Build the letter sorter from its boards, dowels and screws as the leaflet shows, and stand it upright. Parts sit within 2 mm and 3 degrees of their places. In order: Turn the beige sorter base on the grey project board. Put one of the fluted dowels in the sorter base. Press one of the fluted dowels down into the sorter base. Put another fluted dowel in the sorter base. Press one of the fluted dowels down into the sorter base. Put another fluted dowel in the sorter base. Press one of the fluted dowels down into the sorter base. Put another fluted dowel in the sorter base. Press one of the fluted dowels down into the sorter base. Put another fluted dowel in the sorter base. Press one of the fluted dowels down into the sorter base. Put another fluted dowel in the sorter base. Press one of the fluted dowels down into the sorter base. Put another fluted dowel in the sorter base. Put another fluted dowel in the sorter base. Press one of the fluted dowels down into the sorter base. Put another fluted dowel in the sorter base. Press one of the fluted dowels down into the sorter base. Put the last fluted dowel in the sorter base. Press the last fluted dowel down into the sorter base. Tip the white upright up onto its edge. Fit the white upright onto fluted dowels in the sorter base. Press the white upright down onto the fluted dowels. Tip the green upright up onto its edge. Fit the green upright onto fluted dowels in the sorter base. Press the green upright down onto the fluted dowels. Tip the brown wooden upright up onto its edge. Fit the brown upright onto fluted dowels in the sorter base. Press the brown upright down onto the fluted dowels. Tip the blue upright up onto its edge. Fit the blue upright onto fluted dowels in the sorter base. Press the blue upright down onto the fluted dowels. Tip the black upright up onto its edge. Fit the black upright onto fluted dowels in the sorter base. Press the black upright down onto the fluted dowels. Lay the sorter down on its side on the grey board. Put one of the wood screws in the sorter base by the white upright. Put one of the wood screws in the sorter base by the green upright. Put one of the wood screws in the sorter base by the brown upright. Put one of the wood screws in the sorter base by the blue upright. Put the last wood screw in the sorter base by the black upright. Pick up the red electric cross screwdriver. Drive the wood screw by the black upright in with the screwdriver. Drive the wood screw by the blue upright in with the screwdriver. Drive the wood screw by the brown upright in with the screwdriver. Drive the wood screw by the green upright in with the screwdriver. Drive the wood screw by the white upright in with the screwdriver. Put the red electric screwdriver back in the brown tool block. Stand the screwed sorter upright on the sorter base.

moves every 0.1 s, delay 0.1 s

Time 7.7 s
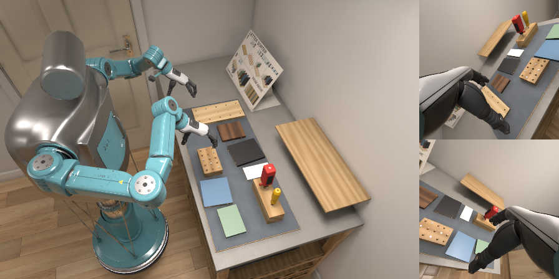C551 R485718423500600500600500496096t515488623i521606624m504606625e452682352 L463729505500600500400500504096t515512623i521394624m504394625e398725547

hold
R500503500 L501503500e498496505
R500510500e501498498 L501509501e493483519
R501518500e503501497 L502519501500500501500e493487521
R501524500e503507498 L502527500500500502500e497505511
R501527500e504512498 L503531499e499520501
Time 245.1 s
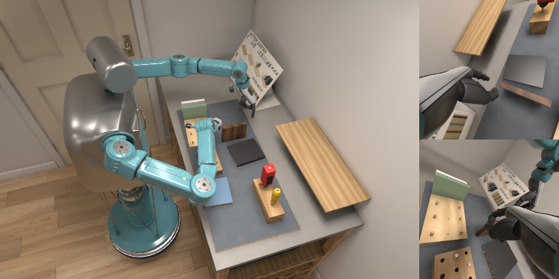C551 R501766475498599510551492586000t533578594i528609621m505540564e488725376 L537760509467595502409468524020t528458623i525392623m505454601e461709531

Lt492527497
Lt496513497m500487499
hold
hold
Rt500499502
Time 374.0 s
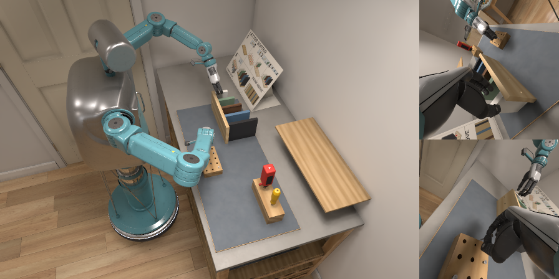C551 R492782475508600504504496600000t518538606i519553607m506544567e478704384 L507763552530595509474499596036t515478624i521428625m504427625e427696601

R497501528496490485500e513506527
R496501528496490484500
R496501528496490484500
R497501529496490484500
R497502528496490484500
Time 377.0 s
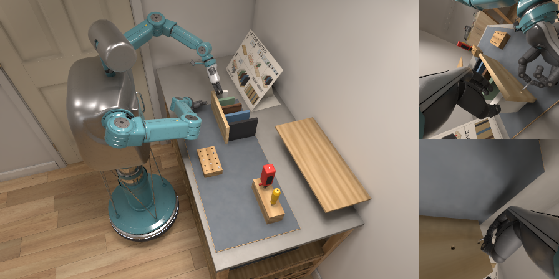C551 R492785550593511536468570564000t518538606i519553607m506544567e474732457 L507763552530595509474500596036t515478624i521428625m504427625e427696601

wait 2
R500499500
R501498501e499504497
R503498501e498507496
R504499501e498507496
R505500501e499506497
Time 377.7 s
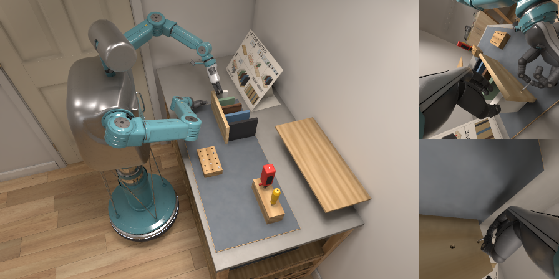C551 R493785550593511535467570564000t518538606i519553607m506544567e474734456 L507763552530595509474500596036t515478624i521428625m504427625e427696601

R505500501e499506497
R506500501e498506497
R506500501501499499500e498506496
R505501501501499498500e498507496
R504500501e498507497
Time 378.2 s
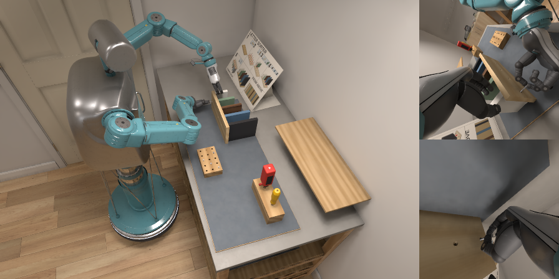C551 R496784551593510536467570564000t518538606i519553607m506544567e473737454 L507763552530595509474500596036t515478624i521428625m504427625e427696601

R504499501e498506497
Re498505497
hold
R503500499e497506497
Re496508496
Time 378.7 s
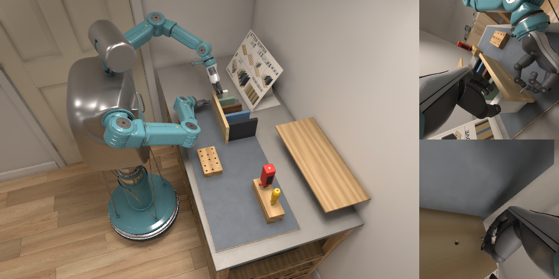C551 R497784551593509536468570564000t518538605i519553607m506544567e472740453 L507763552530595509474500596036t515478624i521428625m504427625e427696601

R502501500
R501501501e496507499
R501501502e495508498
Re496507499
R500500502
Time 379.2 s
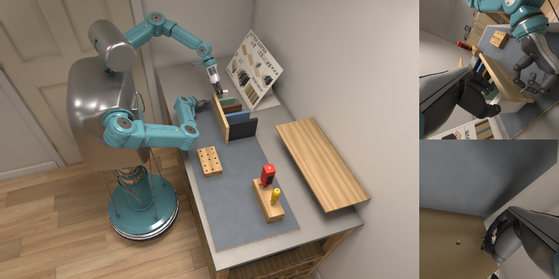C551 R498785551593509536468570564000t518538605i519553607m506544568e470744452 L507763552530595509474500596036t515478624i521428625m504427625e427696601

R500499502e496505499
R500498501e496506498
Re496506497
R501500500
hold
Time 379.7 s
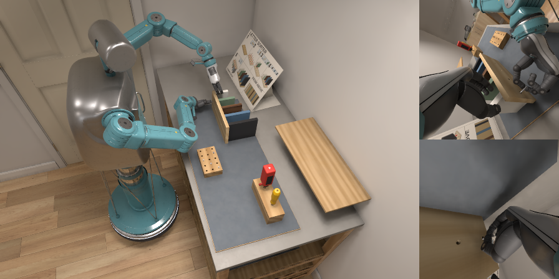C551 R498785551593509536468570564000t518538605i519553607m506544568e468747451 L507763552530595509474500596036t515478624i521428625m504427625e427696601

Rt499501500
Rt500501500i500499500
Rt500499500i500501500
Rt500498500i500502500
Rt500497500i500502500
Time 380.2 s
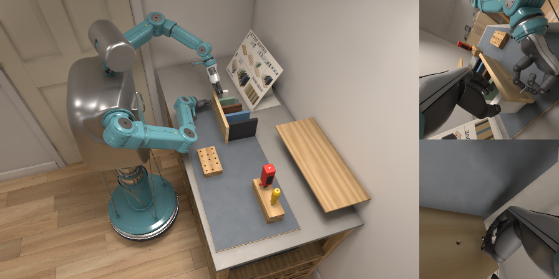C551 R498785551593509536468570564000t518538605i519553608m506544568e468747451 L507763552530595509474500596036t515478624i521428625m504427625e427696601

Rt500497500i499503500
Rt500495501i499506500m500500502
Rt500497501i499506500m500499503
Rm500499504
Rm500499503
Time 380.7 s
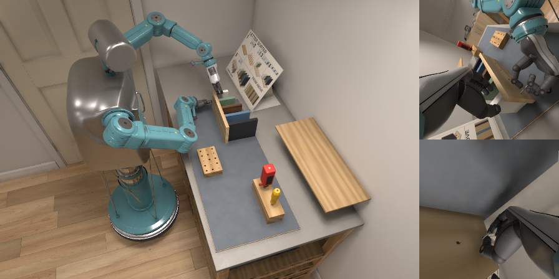C551 R498785551593509536468570564004t518532606i518560607m507544569e468747451 L507763552530595509474500596036t515478624i521428625m504427625e427696601

R499500500m500500502
R496500499m500500502
R493500498
R488500496
R485500496m500501501
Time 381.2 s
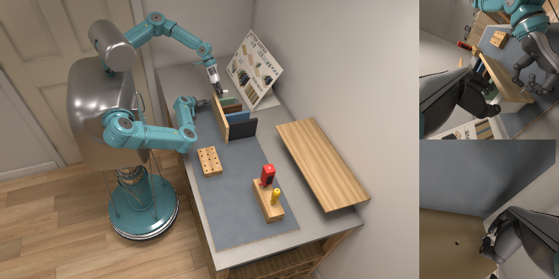C551 R497784551593509536468570564005t518532606i518562608m507543573e468747451 L507763552530595509474500596036t515478624i521428625m504427625e427696601

R486500497
R490500497
hold
hold
hold
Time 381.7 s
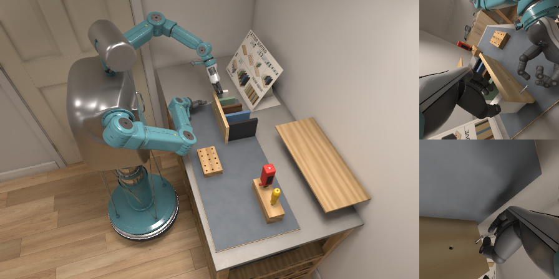C551 R491784549593509536468570564005t518532606i518562608m507544574e467749450 L507763552530595509474500596036t515478624i521428625m504427625e427696601

R501502502
R501505504
R502507505
R503508506
R504507505
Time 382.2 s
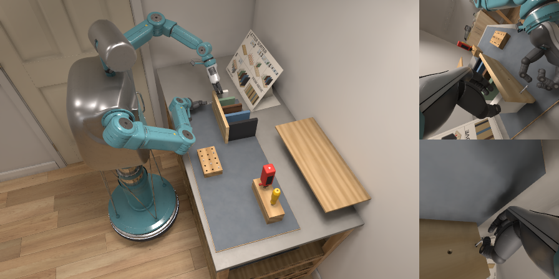C551 R492787551593509536468570564005t518532606i518562608m507544574e466750451 L507763552530595509474500596036t515478624i521428625m504427625e427696601

R504505503
R503501502
R503500502
R503499501
R503499501
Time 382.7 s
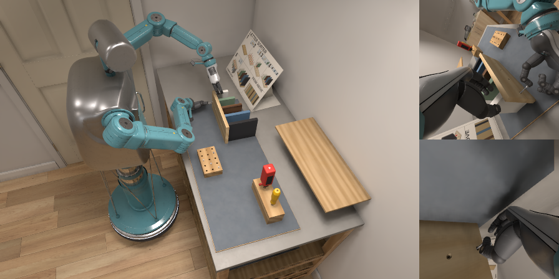C551 R493788552593509536468570564005t518532606i518562608m507544574e465750453 L507763552530595509474500596036t515478624i521428625m504427625e427696601

hold
R501499501
R501499500
R501498500
hold
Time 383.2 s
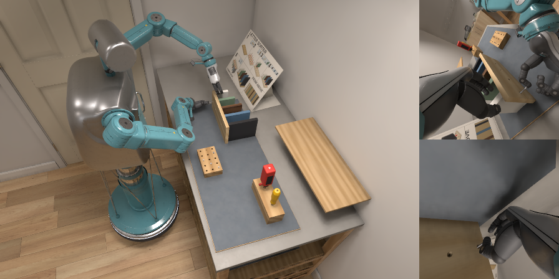C551 R494788553593509536468570564005t518532606i518562608m507544574e465749453 L507763552530595509474500596036t515478624i521428625m504427625e427696601

R500498500
R500498500
R501499500
hold
hold
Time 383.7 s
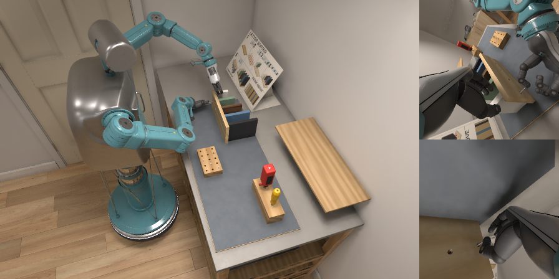C551 R495787553593509536468570564005t518532606i518562608m507544574e466749453 L507763552530595509474500596036t515478624i521428625m504427625e427696601

R501501500
hold
R500500501
R500500502
R501500501
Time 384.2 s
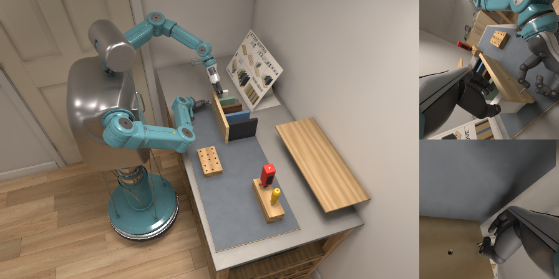C551 R495787553593509536468570564005t518532606i518562608m507544574e465749453 L507763552530595509474500596036t515478624i521428625m504427625e427696601

hold
R502500499
hold
R499500499
R496500499
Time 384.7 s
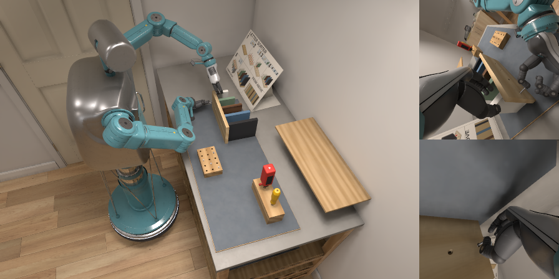C551 R495787553593509536468570564005t518533606i518562608m507544574e465749453 L507763552530595509474500596036t515478624i521428625m504427625e427696601

R491501498
R488500497
R490500498
R493500499
R496500499
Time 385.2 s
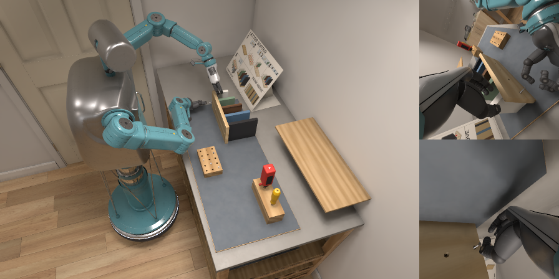C551 R491787552593509536468570564005t518532606i518562608m507544574e465750452 L507763552530595509474500596036t515478624i521428625m504427625e427696601

hold
hold
hold
R500500496501501502500t500498500i500502500 L501496496500501500500
R501499491501503505500 L502492490
R503498483502506509500 L505491481499501500500e509492492
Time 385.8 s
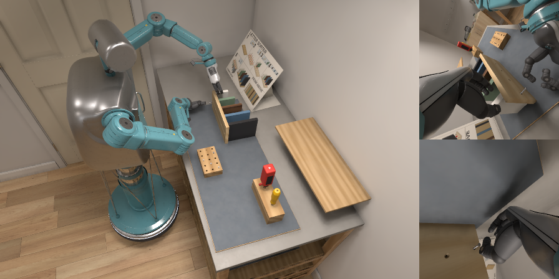C551 R490787550593511535467569565007t518532606i518563608m507544574e465751451 L507762551530595508474500597036t515478624i521428625m504427625e427696601

R504498476504508513500 L507493476e514492488
R504498472504509515500 L508499475500501500500e515496487
R505498471504509515500 L506506477e513499488
R505497471504510515500 L504508484500501500500
R505498470504510516500 L502507491
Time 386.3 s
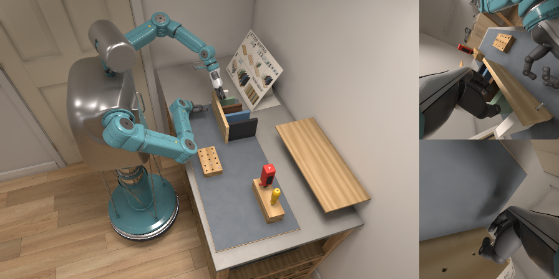C551 R492787537592532523462556574008t518531606i518563608m507544574e468752441 L510761539530595507476500597036t515478624i521428625m504427625e434693595

R505498470504510516500 L501505496
R506498471504510516500
R506498471504510515500
R506498470504510515500
R506498470504511516500
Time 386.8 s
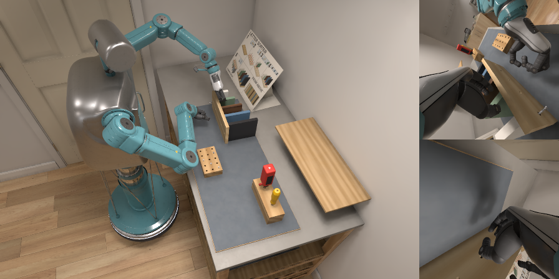C551 R494787520582556511463538585008t518531606i518563608m507544574e469753427 L511763538530595507476500597036t515478624i521428625m504427625e436694593

R506498470504511516500
R506498470504510516500
R506498469505510516500
R507498469505510516500
R507498470504510515500
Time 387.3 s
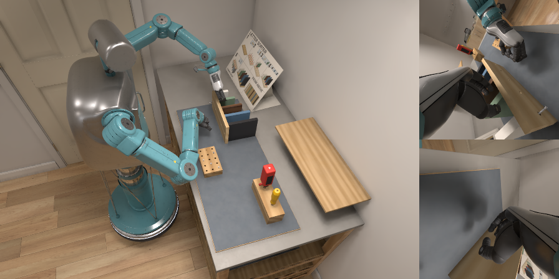C551 R497786504563577503471521593008t518531606i518563608m507544574e469752412 L511763538530595507476500597036t515478624i521428625m504427625e435694593

R507498470504510515500
R506499470504510516500
R507499469504510516500
R507499469504510516500
R507499469504510516500
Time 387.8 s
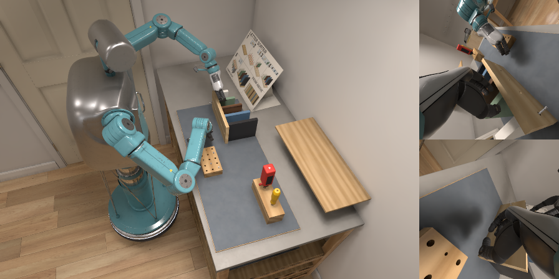C551 R499786487539592500485507599008t518531606i518563608m507544574e467749398 L511763538530595507476500597036t515478624i521428625m504427625e435694593

R507499469504509516500
R507499468504509516500
R507500469504510516500
R506502472504509514500
R505503476503508512500
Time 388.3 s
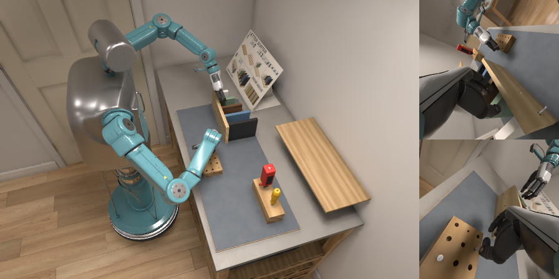C551 R501786471511599503502497600008t518531606i518563608m507544574e463744385 L511763538530595507476500597036t515478624i521428625m504427625e435694593

R504507483502505508500
R502510491501503505500
R501509496
R500507499
hold
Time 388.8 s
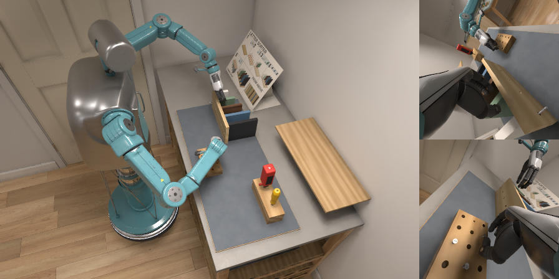C551 R502789465500600506509494599008t518531606i518563608m507544574e460743381 L511763538530595507476500597036t515478624i521428625m504427625e435694593

hold
hold
R499501502
R497503502
R497505502
R499506501
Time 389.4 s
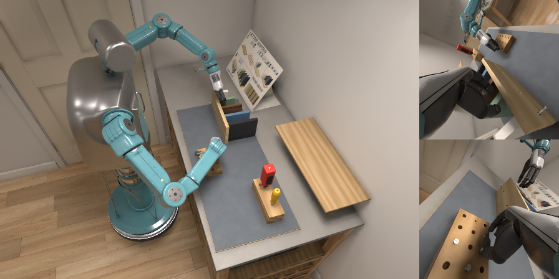C551 R502791465501600505509495599008t518531606i518563608m507544574e460744381 L511763538530595507476500597036t515478624i521428625m504427625e435694593

R500506501
R500505500
hold
hold
Rt500502500i500497500
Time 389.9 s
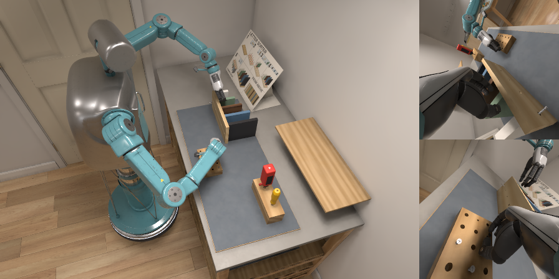C551 R502793466501600506509494599008t518531606i518563608m507544574e460745382 L511763538530595507476500597036t515478624i521428625m504427625e435694593

Rt500504500i500495500
Rt500504501
Rt500503501i501495500
Ri500495500
Rt500502500i500495500
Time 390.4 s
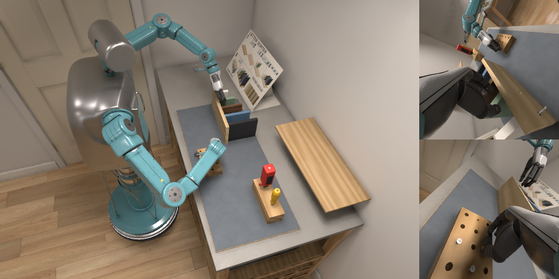C551 R502793466501600505509495599002t518535606i518558608m507544574e459745382 L511763538530595507476500597036t515478624i521428625m504427625e435694593

Rt500502500i500495500
Rt500499499i500499499
Rt501501498i501498498m500500497
hold
Rt500503499i500497499m500500497
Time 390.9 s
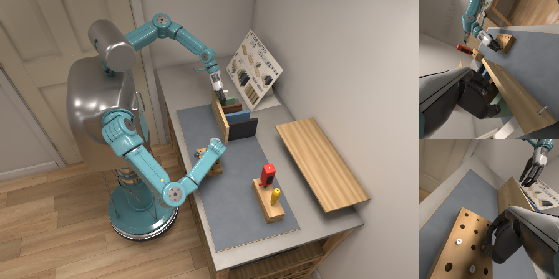C551 R502793466501600505509494599000t517535605i519555607m507544574e460745382 L511763538530595507476500597036t515478624i521428625m504427625e435694593

Rt500501500i500498500m500500497
Rm500500497
R500501500m500500497
Rt500501500
Rt500502500i500498500
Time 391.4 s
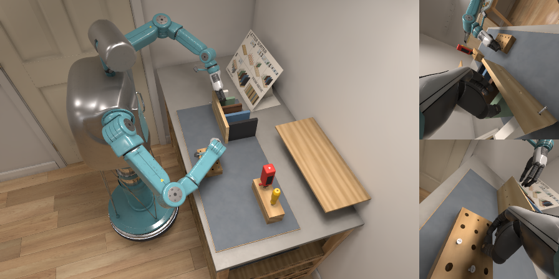C551 R502793466501600506509494599000t518536605i519553607m507544568e459745382 L511763538530595507476500597036t515478624i521428625m504427625e435694593

Rm500500499
Ri500497499
Rt500502499m500500498
R500500499
R500499499499499500500i500498499
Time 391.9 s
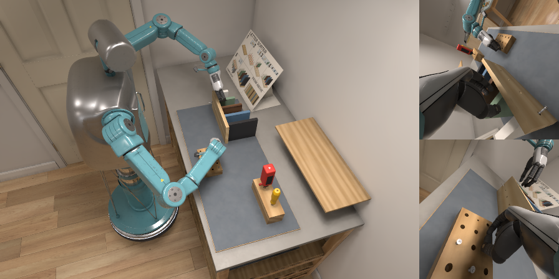C551 R501793466501600506509494599000t518537605i519553607m507544567e460745382 L511763538530595507476500597036t515478624i521428625m504427625e435694593

R500497500
R500493500t500501500m500500501
R500489500i500499500
R500489500m500500502
R500490500i500498499
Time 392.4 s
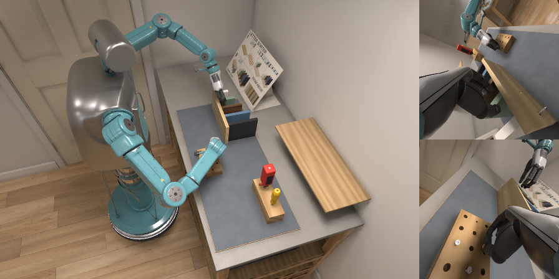C551 R501790466501600505508495600000t518536606i519553607m507544566e460744381 L511763538530595507476500597036t515478624i521428625m504427625e435694593

R500493500t500502499
hold
hold
hold
R500496500
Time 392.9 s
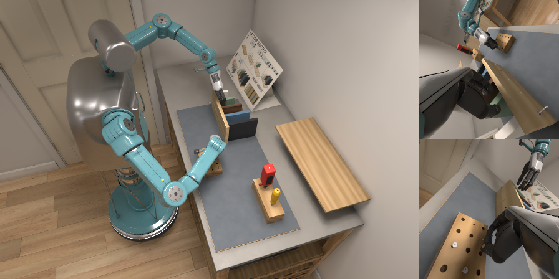C551 R501788466501600505508495600000t518537606i519553607m507544567e461743381 L511763538530595507476500597036t515478624i521428625m504427625e435694593

R500492500
R500488502500499499500
R499486505499498497500
R498486512498496493500
R496490518497493489500
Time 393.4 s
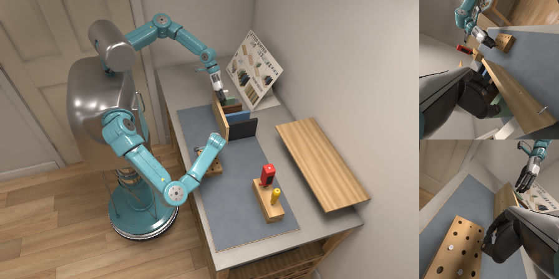C551 R501783467503600504507496600000t518537605i519552607m507544567e462742381 L511763538530595507476500597036t515478624i521428625m504427625e435694593

R495492523496491487500
R494494525496491485500
R495494525496491484500
R494495525496490484500
R494495525495490484500
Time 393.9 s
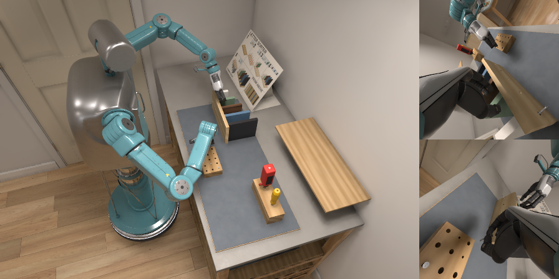C551 R500779478526596500492503600000t518537605i519552607m507544567e466743389 L511763538530595507476500597036t515478624i521428625m504427625e436694593

R494497525495490484500
R495498525496490484500
R495499525496490485500
R495500525496490485500
R495501525496490484500
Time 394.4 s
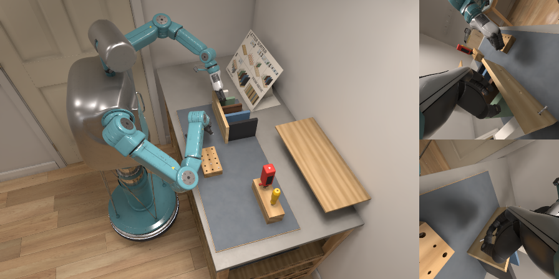C551 R498777491553585499476516596000t518537605i519552607m507544567e471746400 L511763538530595507476500597036t515478624i521428625m504427625e435694593

R495502525496490484500
R495502524496490484500
R495502524496491484500
R495502524495491484500
R495502524495490485500
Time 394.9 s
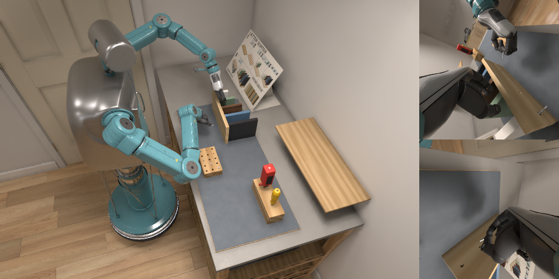C551 R496777505575566505467531589000t518537605i519552607m507544567e472748412 L511763538530595507476500597036t515478624i521428625m504427625e435694593

R495503524496490485500
R495506524496490484500
R495508524496490484500
R496510524496490484500
R496511523495490485500
